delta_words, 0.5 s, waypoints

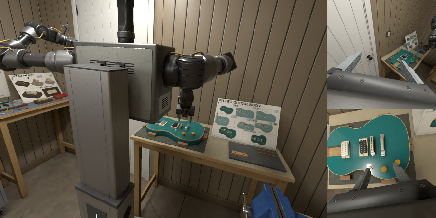R 163 397 948, 12 87 48, 97 0 -23, 63. L -519 -12 1137, 84 29 46, 40 25 -88, 110. Base. Camera 1422, 2 33 94, 100 -6 0

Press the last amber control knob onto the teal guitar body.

R right 1 up 13 away 1 tipaway 0 open 7 L right 1 up 1 tipaway 0 B500500500
